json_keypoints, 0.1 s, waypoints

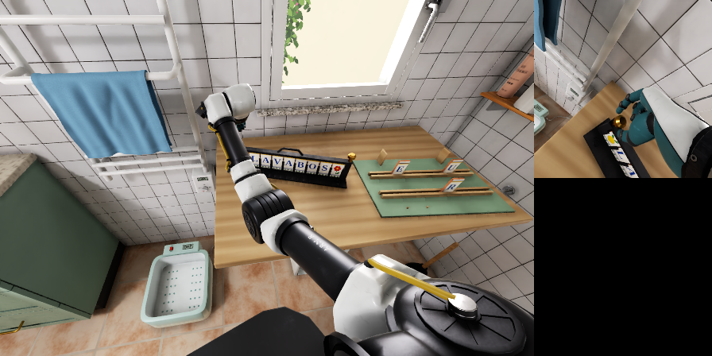R 694 -219 127, 0 0 -100, 99 -13 0, 14, tips 5 27 124, 26 67 125, 7 45 69, -10 42 61, -22 41 56. Base. Camera 91 -40 570, 62 -33 -72, -45 -89 2
{"arm": {"points": [694.4, -218.2, 246.7, 677.5, -216.4, 126.7, 711.3, -220.9, 126.7], "thumb": [4.6, 26.9, 124.3], "index": [25.7, 66.9, 125.2], "middle": [6.6, 45.1, 69.4], "ring": [-9.7, 42.2, 61.1], "little": [-21.6, 41.1, 55.6]}, "base": [0.0, 0.0, 0.000]}

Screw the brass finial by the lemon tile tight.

{"arm": {"points": [694.1, -218.5, 247.6, 682.8, -217.7, 127.6, 706.3, -220.5, 127.7], "thumb": [0.6, 34.9, 124.3], "index": [30.7, 58.9, 124.2], "middle": [6.6, 45.0, 68.6], "little": [-21.0, 41.2, 54.8]}, "base": [0.8, 0.5, 0.001]}
